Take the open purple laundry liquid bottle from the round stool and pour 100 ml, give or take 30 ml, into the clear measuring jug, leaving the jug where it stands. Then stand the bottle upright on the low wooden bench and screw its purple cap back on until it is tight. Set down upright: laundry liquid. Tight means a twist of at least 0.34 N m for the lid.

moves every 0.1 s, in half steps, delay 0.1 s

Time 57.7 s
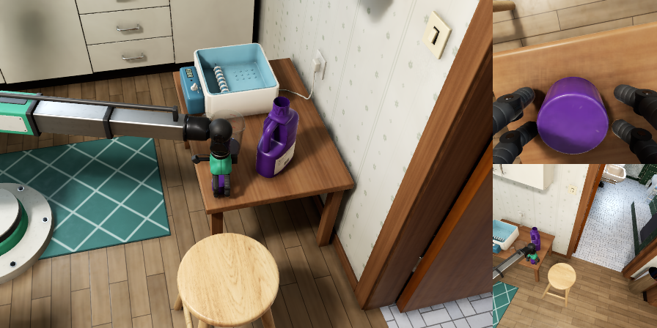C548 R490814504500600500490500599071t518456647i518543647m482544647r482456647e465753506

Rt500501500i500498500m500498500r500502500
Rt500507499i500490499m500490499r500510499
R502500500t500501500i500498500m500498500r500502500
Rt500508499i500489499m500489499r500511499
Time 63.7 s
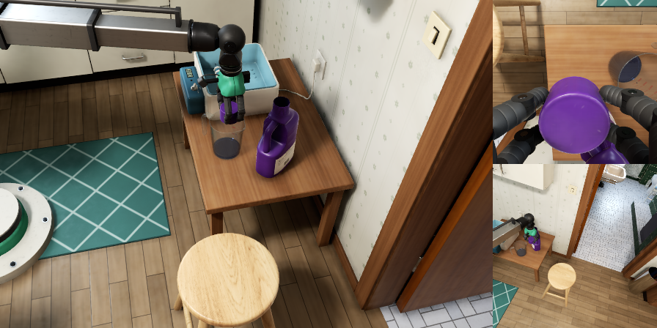C548 R497738509500600500472500596044t518470646i518530646m482528646r482471646e474676511

R588500556500432500500
R588500558500432500500
R586500558500432500500
R584500556500432500500
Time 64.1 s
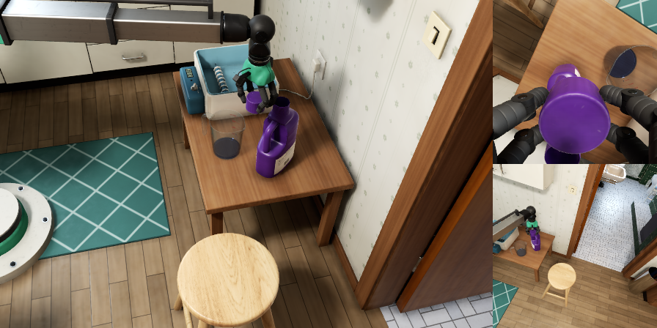C548 R516738521500600500429500570044t518470646i518530646m482528646r482471646e493676523

R571500546500442498500
R556500536500456498500
R536498524500470500500
R523500515500482500500
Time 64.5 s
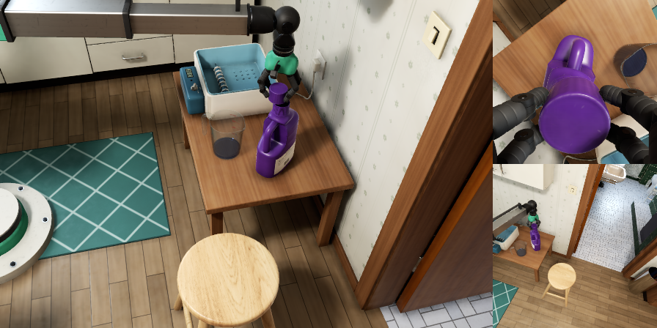C548 R532738533500600500405500530044t518470646i518530646m482528646r482471646e509676533

hold
hold
R500500500
hold
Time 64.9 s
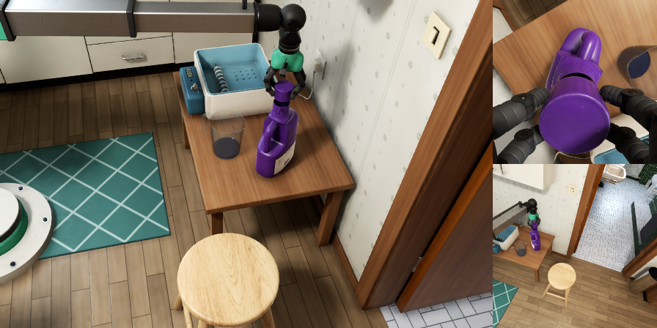C548 R537738536500600500402500519044t518470646i518530646m482528646r482471646e512676535

hold
R498500498
R496500498
hold
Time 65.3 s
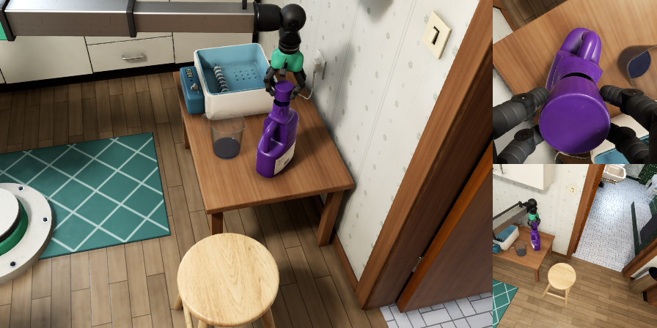C548 R537738536500600500402500519044t518470646i518530646m482528646r482471646e512676535

R500500500500498500500
hold
hold
hold
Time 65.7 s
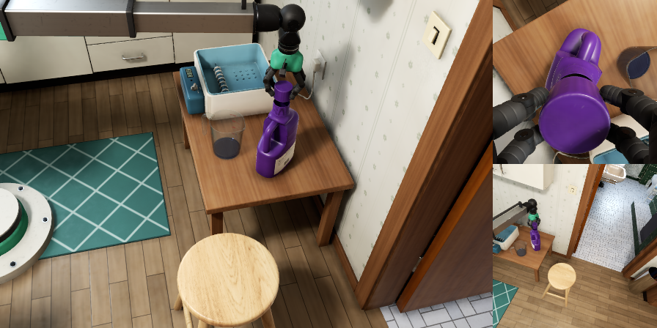C548 R536738536500600500402500518044t518470646i518530646m482528646r482471646e511676534

R500510500e500510498
R500526500e500526498
R500542500e500538498
R500550500e500544498
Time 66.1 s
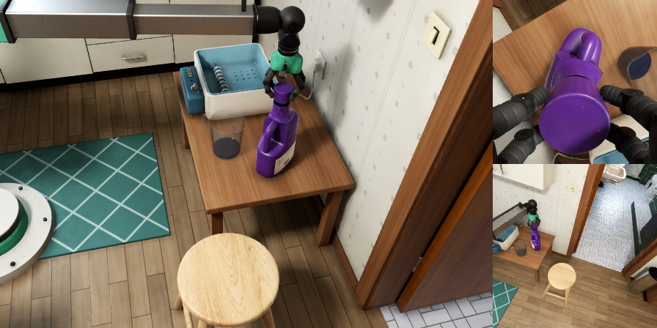C548 R536740536500600500402500518044t518470646i518530646m482528646r482471646e511679534

R500552500e500544498
R500548500e500542498
R500536500e500536498
hold
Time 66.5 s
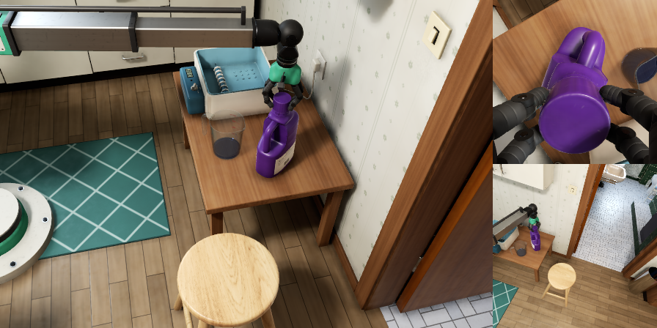C548 R536750536500600500402500518044t518470646i518530646m482528646r482471646e511689534

R500504500
Rt500506499i501491499m501493499r501508499
Rt500507498i501489498m501492498r501509498
Ri501489498m501492498r501509498
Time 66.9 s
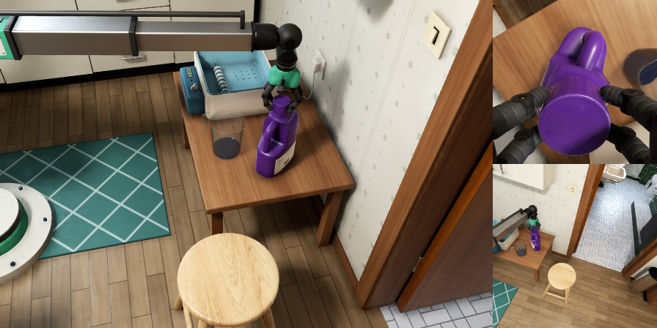C548 R536752536500600500402500518044t518470646i518530646m482527646r482472646e511691534

R502502500500504500500i501489498m501492498r501509498
R502502500502522500500t500508499i501487498m501490498r501510498
R502502500502544500500t500510498i501485497m501488497r501512497
R502502500500574502500i501485497m501488497r501512497
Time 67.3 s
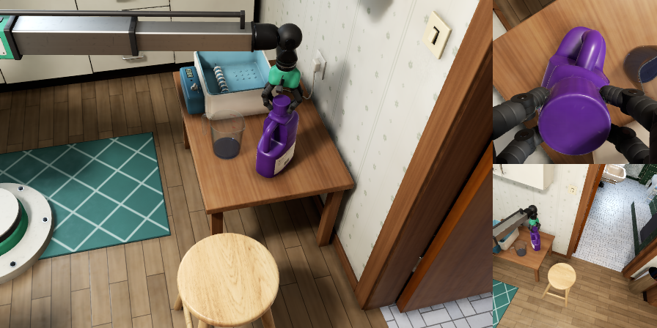C548 R536752536500600500402501522043t518470646i518530646m482527645r482472646e511691534

R502502500500598502500i501486497m501489497r501512497
R502502500500608500500t500509499i501487498m501490498r501511498
R500502498500610500500t500508498i501488498m501491498r501509498
R500502500500610500500i501488498m501491498r501509498
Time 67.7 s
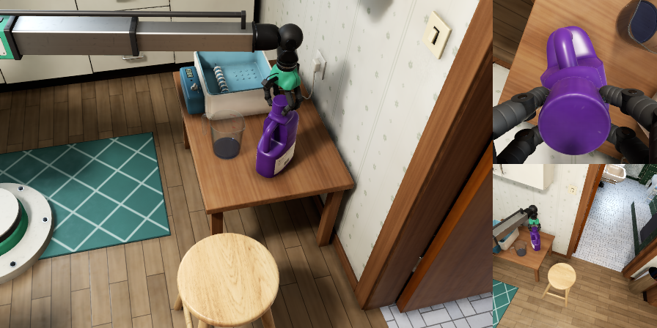C548 R536752535500600500440500580043t519470646i518530646m482527645r482472646e512691534

R500502500500610500500t499507498i501489498m501492498r501509498
R498502500500610500500i501489498m501492498r501509498
R498502500502612500500t499508499i501488498m501491498r501510498
R498502500502612500500t500509499i501487498m501490498r501511498
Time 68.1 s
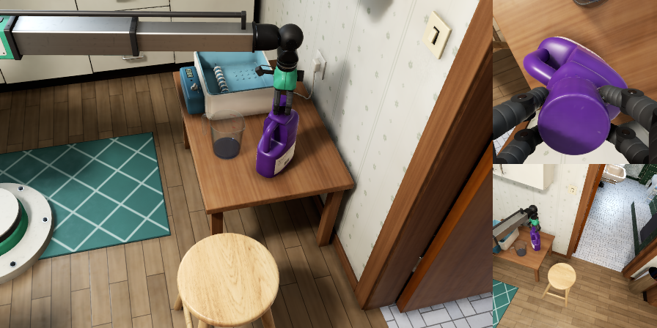C548 R537752535500600500518500598043t518470646i518529646m482527645r482472646e512691534

R500502500500610500500t500509498i501487497m501489497r501512497
R500502500500610500500i501487498m501490498r501511498
R498502502500610500500t500508498i501489498m501491498r501509498
R498500502500610500500t500507498i501490498m501492498r501509498
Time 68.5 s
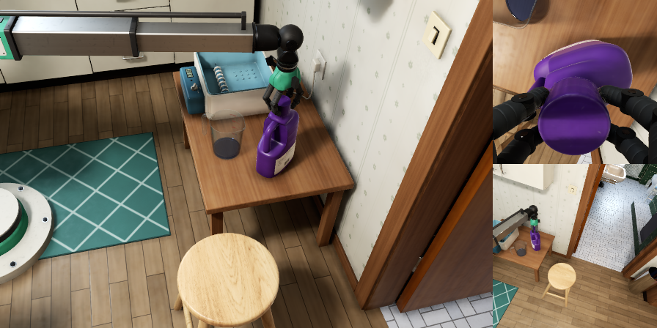C548 R537752535500600500585500552043t518470646i518529646m482527645r482472646e512691533

R498500502500610500500t500507499i501490498m501492498r501508499
R498500502500610500500i501490499m501492499r501508499
R498500504500608500500i501489498m501492499r501508499
R500500504500588500500i501490498m501492498r501508498
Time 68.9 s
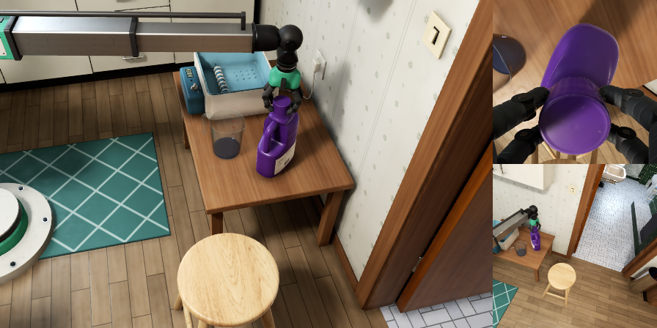C548 R536752535500600500596500472044t518470646i518530646m482528646r482472646e511691533

R500502504500562500500t500505499i501491498m501493498r501506499
R500500502500534500500t500504499i501493499m501495499r501504499
R500500502500512500500t500503499i501494499m501496499r501503499
Ri501494499m501496499r501503499
